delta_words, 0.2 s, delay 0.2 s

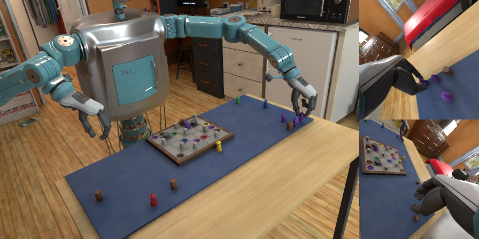R -280 394 687, 0 100 0, 96 0 -28, 21, tips 15 29 124, 24 65 125, 6 65 125. L 400 515 910, 0 100 0, -72 0 70, 3, tips 15 -33 124, 16 -59 125, 6 -44 70. Base. Camera 1341, -5 48 88, 99 11 0

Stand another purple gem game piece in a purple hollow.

R right 0 tipaway 0 close 1t500500500i500500500m500500500 L left 69 up 49 near 1 cw 2 close 3t501495499i500505499m500500495
